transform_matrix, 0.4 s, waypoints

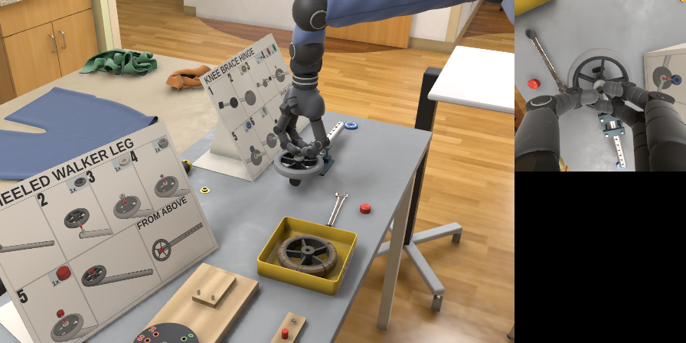R 796 -262 922, -1 1 -100, 100 -8 -1, 0, tips 0 -14 160, 15 13 161, -15 1 158. Base. Camera 116 740 1585, 55 -66 -51, -77 -64 1
matrix: 0.077 0.997 -0.011 0.796 0.997 -0.077 0.015 -0.262 0.014 -0.012 -1.000 0.922; gripper: 0.000; thumb: 0.000 -0.014 0.160; index: 0.015 0.013 0.161; middle: -0.015 0.001 0.158
base: 0.000 0.000 0.000

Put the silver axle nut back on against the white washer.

matrix: 0.011 1.000 -0.006 0.797 1.000 -0.011 0.007 -0.261 0.007 -0.006 -1.000 0.921; index: 0.015 0.013 0.160; middle: -0.015 0.002 0.158
base: -0.001 0.000 0.000
